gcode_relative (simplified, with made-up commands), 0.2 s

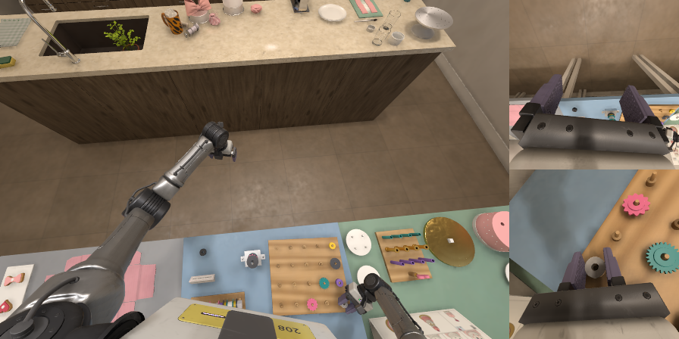R 3 -428 49, -62 51 -60, 64 77 0, 31. L 543 202 273, 0 0 -100, 0 -100 0, 94. Base. Camera 215 8 1002, 36 5 -93, 15 -99 0

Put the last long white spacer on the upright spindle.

T1 G91 G1 X0.0 Y0.0 Z9.0 A0.0 B0.0 C0.0 S26.5
